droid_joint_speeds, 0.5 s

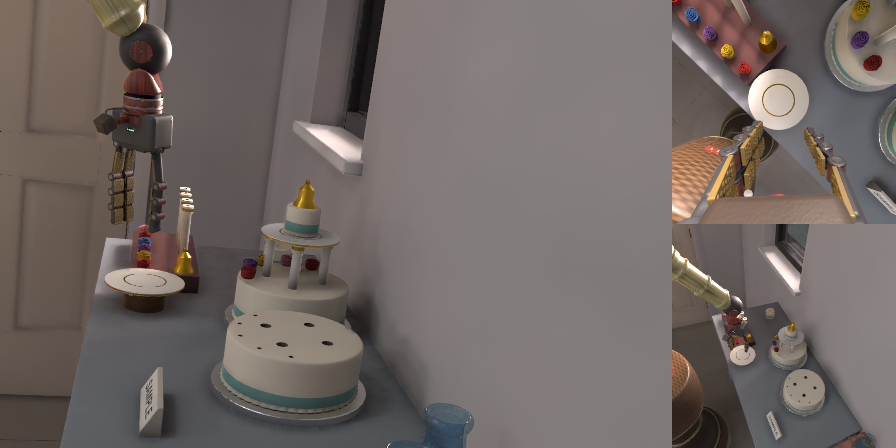R joints 26 -6 27 120 6 36 -56, 401 -157 173, 7 4 -100, 44 -90 0, 59. Torso joints 248. Base. Camera -105 -1398 509, 58 78 -22, 81 -56 15

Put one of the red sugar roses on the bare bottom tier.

[-0.47, 0.19, 0.12, -0.12, 0.12, -0.25, 0.05, 0.73, 0.000, 0.000, 0.000, 0.000]
